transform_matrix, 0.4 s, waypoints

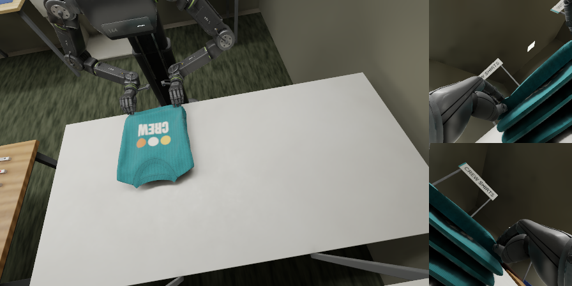R 348 -91 75, 85 -4 -53, 53 -2 85, 0, tips 19 41 101, 17 53 107, 5 47 106, -11 40 102, -23 42 92. L 347 118 74, 85 -3 -53, -53 2 -85, 0, tips 13 -39 102, 18 -51 107, 1 -50 107, -11 -43 103, -23 -42 92. Base. Camera 960 278 815, -45 -1 -89, 15 99 -8
right matrix: 0.040 0.530 0.847 0.348 0.999 -0.020 -0.035 -0.091 -0.002 0.848 -0.531 0.075; gripper: 0.000; thumb: 0.019 0.041 0.101; index: 0.017 0.053 0.107; middle: 0.005 0.047 0.106; ring: -0.011 0.040 0.102; little: -0.023 0.042 0.092
left matrix: -0.038 -0.527 0.849 0.347 -0.999 0.019 -0.034 0.118 0.002 -0.849 -0.528 0.074; gripper: 0.000; thumb: 0.013 -0.039 0.102; index: 0.018 -0.051 0.107; middle: 0.001 -0.050 0.107; ring: -0.011 -0.043 0.103; little: -0.023 -0.042 0.092
base: 0.000 0.000 0.000

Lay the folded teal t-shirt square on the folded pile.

right matrix: 0.038 0.533 0.845 0.339 0.999 -0.020 -0.032 -0.090 0.000 0.846 -0.533 0.073; thumb: 0.018 0.069 0.081; index: 0.016 0.023 0.093; middle: 0.004 0.035 0.099; ring: -0.011 0.041 0.102
left matrix: -0.036 -0.527 0.849 0.338 -0.999 0.016 -0.033 0.117 0.003 -0.850 -0.527 0.073; thumb: 0.018 -0.070 0.081; index: 0.016 -0.024 0.093; middle: 0.004 -0.035 0.099; ring: -0.011 -0.040 0.102
